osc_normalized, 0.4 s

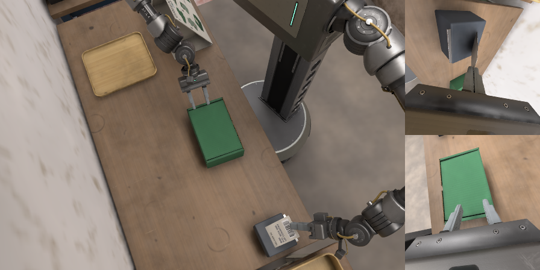R 407 -58 139, 25 59 -77, 92 -39 0, 47. L 484 502 160, 49 -60 -63, 66 -21 72, 0. Base. Camera 725 422 1325, -19 -30 -94, -74 66 -6

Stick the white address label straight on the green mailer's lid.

[0.000, 0.000, 0.000, 0.000, 0.000, 0.000, 0.15, -0.130, 0.043, 0.273, 0.009, 0.025, 0.003, 1.00, 0.000, 0.000, 0.001]
